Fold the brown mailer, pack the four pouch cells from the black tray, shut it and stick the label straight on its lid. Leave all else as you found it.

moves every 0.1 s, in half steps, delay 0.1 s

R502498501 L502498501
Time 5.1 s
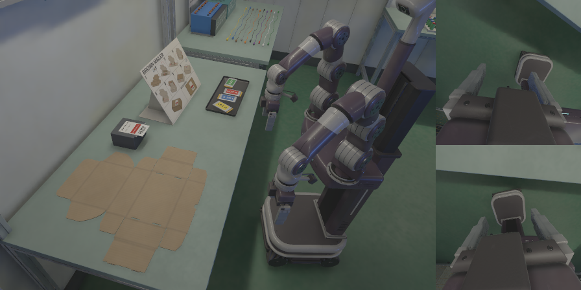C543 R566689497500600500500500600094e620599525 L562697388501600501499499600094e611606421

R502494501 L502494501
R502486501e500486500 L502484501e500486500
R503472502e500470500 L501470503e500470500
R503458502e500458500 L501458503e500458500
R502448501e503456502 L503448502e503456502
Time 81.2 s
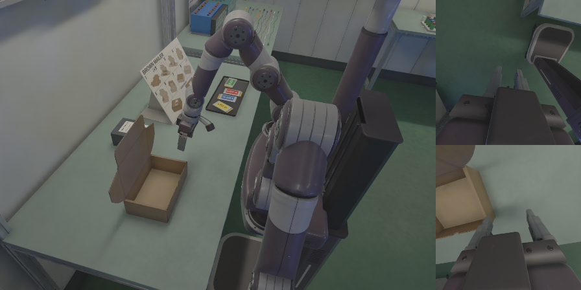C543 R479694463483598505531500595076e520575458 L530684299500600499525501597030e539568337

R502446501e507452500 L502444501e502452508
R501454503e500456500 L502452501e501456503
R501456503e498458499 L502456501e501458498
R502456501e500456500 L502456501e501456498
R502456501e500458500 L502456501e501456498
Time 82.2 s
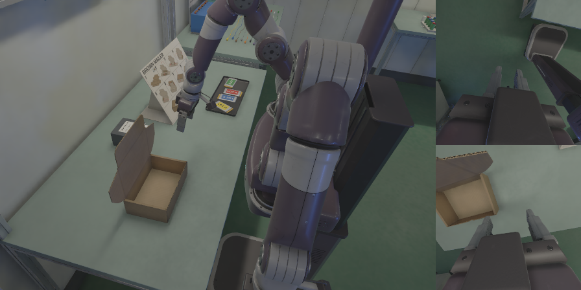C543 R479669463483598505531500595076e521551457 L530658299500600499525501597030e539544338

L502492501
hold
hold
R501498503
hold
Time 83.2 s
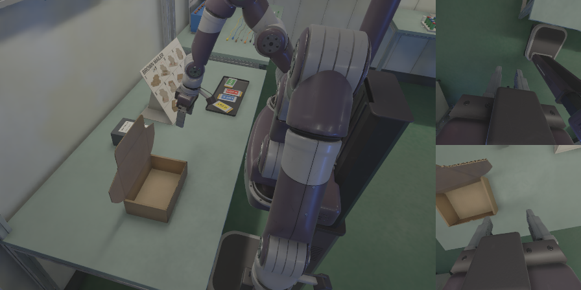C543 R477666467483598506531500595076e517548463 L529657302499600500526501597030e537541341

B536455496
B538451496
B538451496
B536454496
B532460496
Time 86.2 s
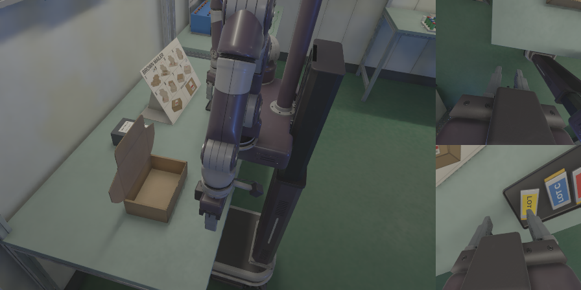C543 R508698559496600500559502581076e512573561 L507656349500600499528501596030e516541386

R550530545499510495500
R519510519
Re514504466
R497498501503500499500
R498498499
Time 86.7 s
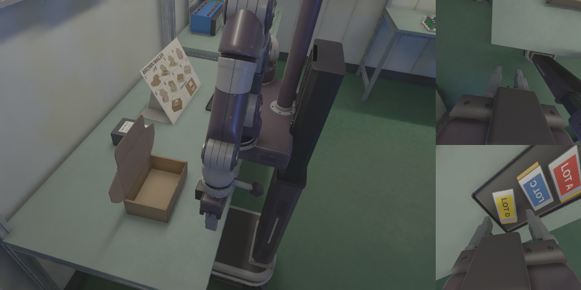C543 R521706571500600499565501576076e522580569 L507656349500600499528501596030e516541386

Re516504454
hold
hold
R501534491500502500497
R503566483
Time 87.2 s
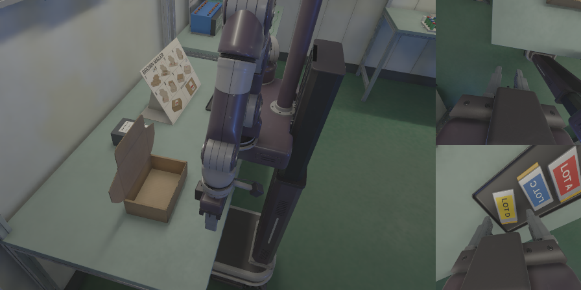C543 R521706571500600500565500576076e522580569 L507656349500600499528501596030e516541386

R504568486500502500497
R500550496
R501534498500500500497
R501522498
R501510498
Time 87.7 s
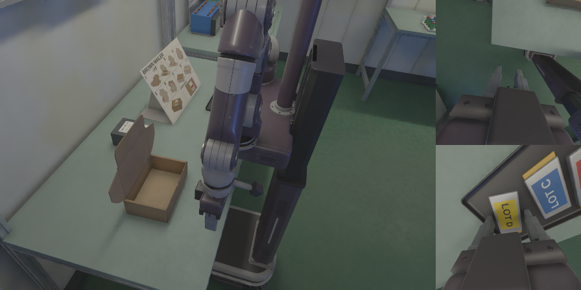C543 R521720569500600500566500575067e520594573 L507656349500600499528501596030e516541386

hold
R500500500
hold
R500498500500500500497
hold
hold
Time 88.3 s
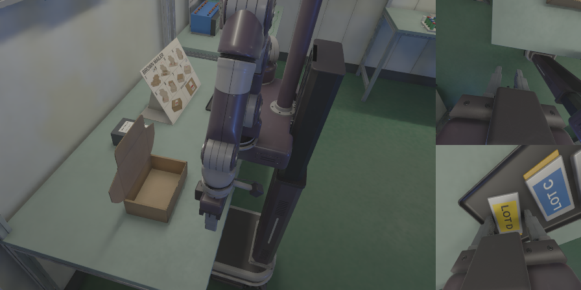C543 R521722569500600500566500575064e520596573 L507656349500600499528501596030e516541386

R501500498500500500497
hold
R500500500500500500497
R500498500
R500498500500500500497
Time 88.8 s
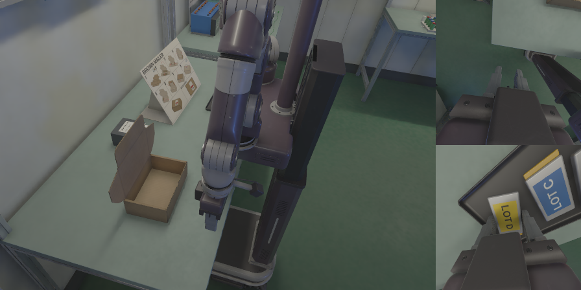C543 R521722569500600500566500575058e520596573 L507656349500600499528501596030e516541386

hold
R500498500500500500497
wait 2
R499492497
R498454492
R491420480500498500500
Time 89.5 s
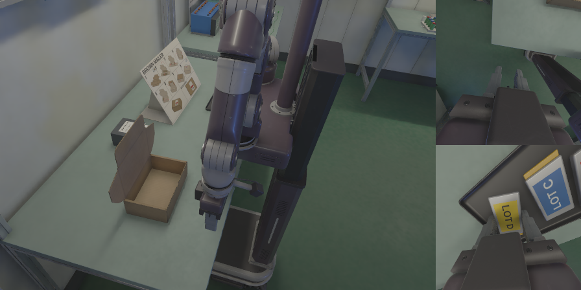C543 R521722569500600500566500575056e520595573 L507656349500600499528501596030e516541386

R476432443500494500500
R459466405500492500500
R453486385500490500500
R451490384500490500500
R451490384499488502500
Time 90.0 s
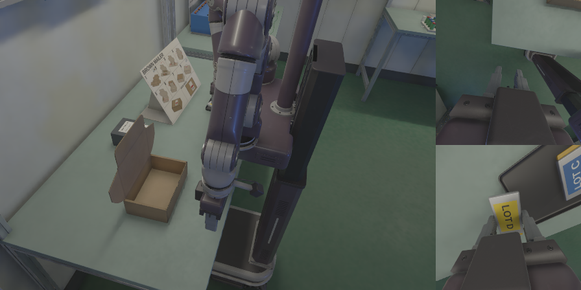C543 R514709552500600501562500579056e507584561 L507656349500600499528501596030e516541386

R451488384499488502500
R453488385497490501500
R453488385497490501500
R453488385497488501500
R451488384497488501500
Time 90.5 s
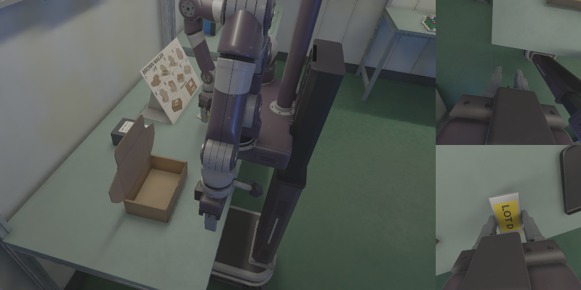C543 R501707522500600501554499584056e483583528 L507656349500600499528501596030e516541386

R450490385497490501500
R452488386497490501500
R453482389496488502500
R453474389497488501500
R451470388497490501500
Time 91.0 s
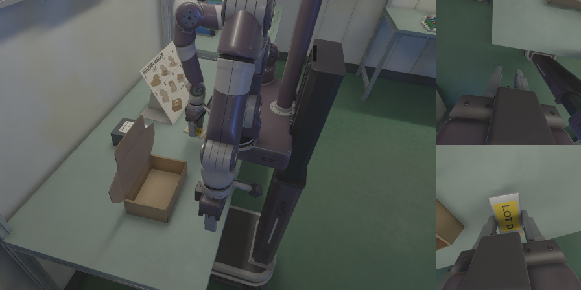C543 R487703488500600501544499590056e481577490 L507656349500600499528501596030e516541386

R451466388497490501500
R450466390497490501500
R451468393499488502500
R454476388499488502500
R460484382497490501500
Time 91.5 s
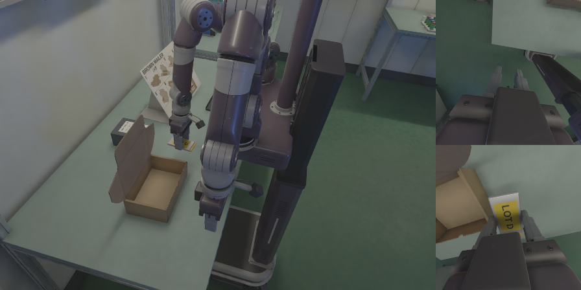C543 R474695459500600501535499593056e490571470 L507656349500600499528501596030e516541387

R468498380498490499500
R473506378498490499500
R468506380497490501500
R456504384497488501500
R440510395497488501500
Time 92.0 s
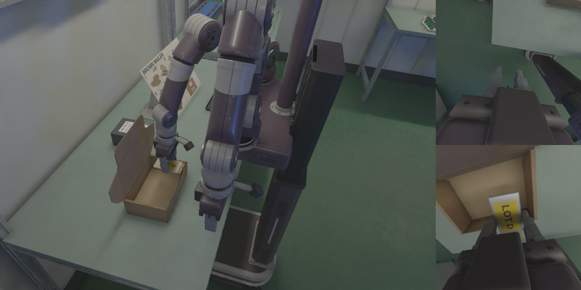C543 R465695428500600501527499596056e494579455 L507656349500600499528501596030e516541387

R432516412497490501500
R453512446
hold
hold
hold
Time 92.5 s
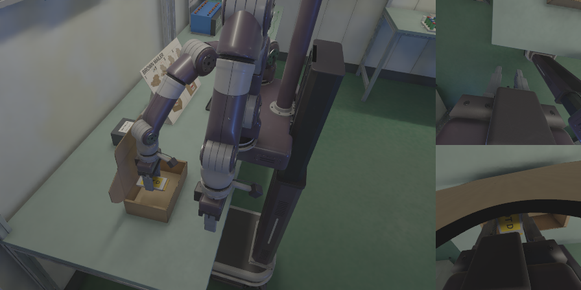C543 R454697412500600501521499598056e492595448 L506656349500600499528501596030e516541387

hold
hold
R498498499
hold
hold
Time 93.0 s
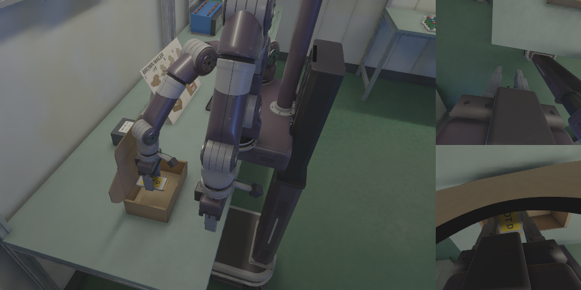C543 R454697412500600500522500598056e492594448 L507656349500600499528501596030e516541387

hold
R498516496
R496536491500502500500
R498558492
R499570497
R502578501
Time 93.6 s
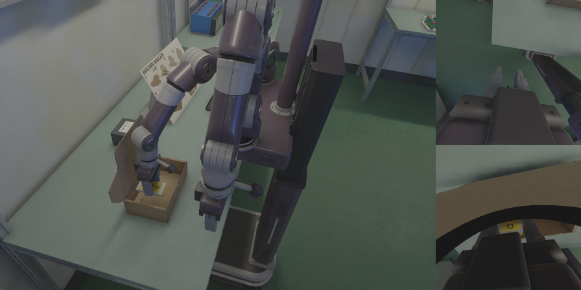C543 R453704411500600500522500597056e491602447 L507656349500600499528501596030e516541387

R501574503
R502558504
R502538504499500502512
R502516501
hold
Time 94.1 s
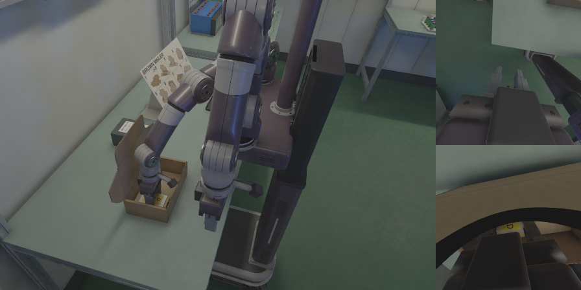C543 R453721411500600500522500597061e491619447 L507656349500600499528501596030e516541387

hold
hold
hold
R502446501
R501394503500500500503
R506372509500498500500
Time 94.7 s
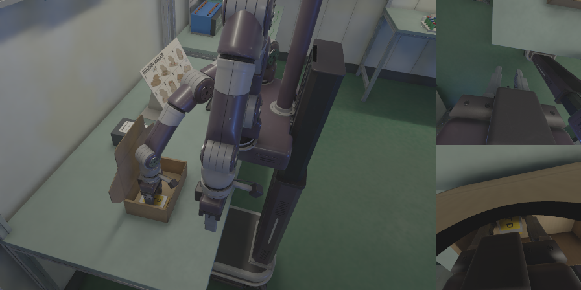C543 R454721411500600500522500597068e491615447 L507656349500600499528501596030e516541387

R520388524501494498506
R543424557501488498500
R561458591501482498500
R565482612501480498500
R559494622501478498500
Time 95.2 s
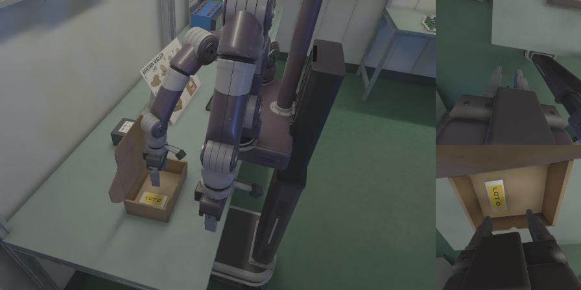C543 R461695421499600499514501599075e494584452 L507656349500600499528501596030e516541387

R552500626503478499500
R550502626503476499500
R548502625503476499500
R550504626501478498500
R550504629501478498500
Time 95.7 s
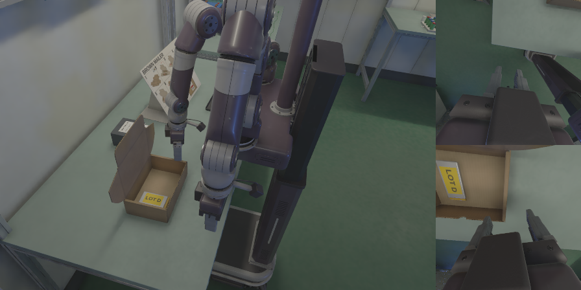C543 R474695453499600499494501600075e493572465 L507656349500600499528501596030e516541387

R547504627503476499500e467490566 Le500502500
R548504625501476498500
R551504624501478498500
R551506624503478499500
R548504625502476501500
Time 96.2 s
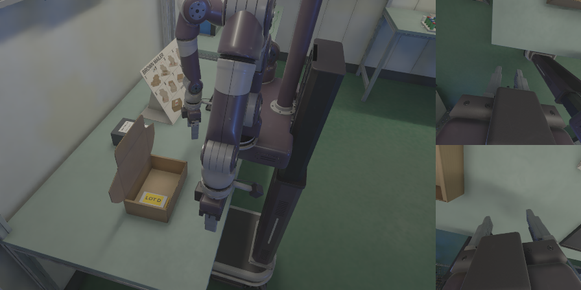C543 R486697486500600499473501596075e485570486 L507656349500600499528501596030e516541386

R550504626502476501500
R551504624503478499500
R549504623503478499500
R548504625504478500500
R546504624504478500500
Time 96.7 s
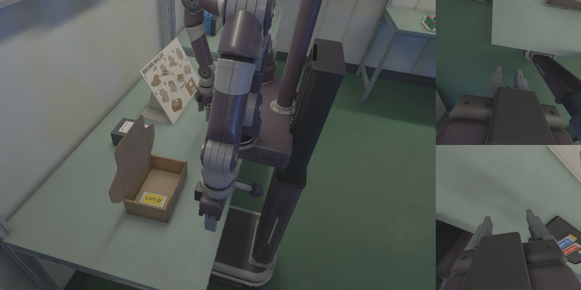C543 R498698518500600498454502589075e487572524 L507656349500600499528501596030e516541386

R549504623503478499500
R547504622503478499500
R546504624503476499500
R546506624503476499500
R546506624503478499500
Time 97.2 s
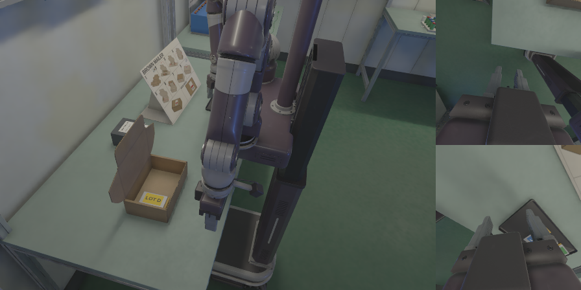C543 R510699551499600498436501577075e508573555 L507656349500600499528501596030e516541386

R545504626504478498500
R545502626503476499500
R542502626502478501500
R543502629502478501500
R547504627503476499500
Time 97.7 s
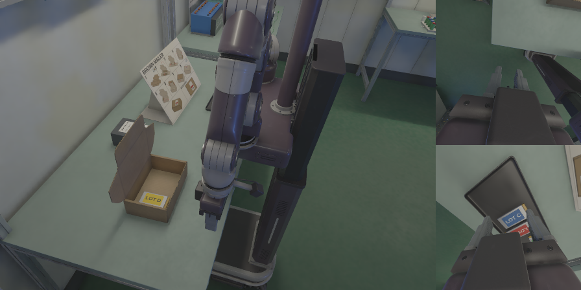C543 R522701583499600499422500562075e527576569 L507656349500600499528501596030e516541386

R548504625503476499500
R543506625503478499500
R538510626503478499500
R525520628503478499500
R513526620503480499500
